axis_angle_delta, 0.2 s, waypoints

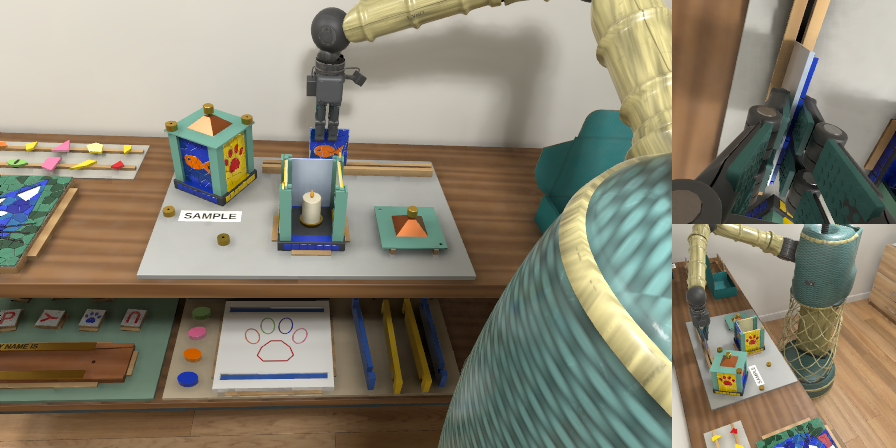R 813 -325 973, -1 0 -100, -77 63 1, 6. Camera 102 356 1512, 53 -56 -64, -68 -73 7

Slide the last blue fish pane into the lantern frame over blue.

position: 0.0 0.0 1.5; rotation: -0.03 -0.35 -0.94 0.9; gripper: 0.0
